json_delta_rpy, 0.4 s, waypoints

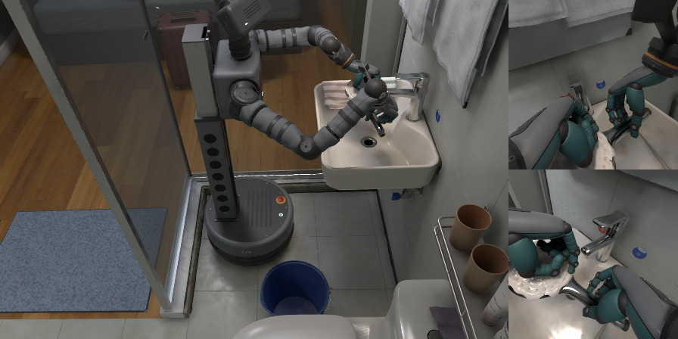R 496 -175 930, -29 27 -92, 91 38 -18, 16, tips 14 26 127, 25 61 123, 3 54 128, -11 56 121, -19 39 94. L 494 -107 961, 18 -42 -89, -98 2 -21, 0, tips 21 -44 81, 17 -49 121, 6 -43 75, -10 -40 66, -22 -39 59. Camera 200 -1310 1903, -8 68 -73, 100 3 -8

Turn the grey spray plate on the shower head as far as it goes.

{"right": {"position": {"x": 0.1, "y": 0.1, "z": 0.6}, "rotation": {"roll": 0.3, "pitch": 0.1, "yaw": 0.0}, "grip": 0.02, "thumb": {"thumb_x": -0.8, "thumb_y": 28.0, "thumb_z": -8.4}, "index": {"index_x": -3.6, "index_y": -16.8, "index_z": -7.4}, "middle": {"middle_x": 0.6, "middle_y": -4.9, "middle_z": -2.1}, "ring": {"ring_x": 0.3, "ring_y": -14.1, "ring_z": -6.9}, "little": {"little_x": -1.4, "little_y": 2.3, "little_z": 2.6}}, "left": {"position": {"x": 9.2, "y": 19.8, "z": 2.6}, "rotation": {"roll": 0.0, "pitch": 0.0, "yaw": 0.1}, "thumb": {"thumb_x": 0.4, "thumb_y": 0.2, "thumb_z": -0.1}, "index": {"index_x": -0.4, "index_y": 8.8, "index_z": -4.1}, "middle": {"middle_x": 0.2, "middle_y": 0.0, "middle_z": 0.5}, "ring": {"ring_x": 0.0, "ring_y": 0.0, "ring_z": 0.7}}}
